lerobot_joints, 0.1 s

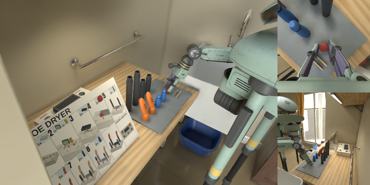R joints 84 97 -83 136 -74 67 -17, 585 2 853, 16 37 -91, 92 -39 0, 28. Torso joints 608. Base. Camera -68 702 1514, 64 -47 -61, -55 -83 6
{"j1.pos": 84.1, "j2.pos": 96.9, "j3.pos": -83.3, "j4.pos": 135.7, "j5.pos": -73.7, "j6.pos": 66.8, "j7.pos": -16.6, "grip.pos": 24, "t1.pos": 608.1, "forward.pos": 0.0, "left.pos": 0.0, "turn_left.pos": 0.0}

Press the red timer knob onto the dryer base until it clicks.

{"j1.pos": 81.8, "j2.pos": 99.4, "j3.pos": -77.1, "j4.pos": 132.7, "j5.pos": -67.6, "j6.pos": 70.0, "j7.pos": -16.8, "grip.pos": 0, "t1.pos": 608.1, "forward.pos": -0.2, "left.pos": 0.0, "turn_left.pos": 0.0}
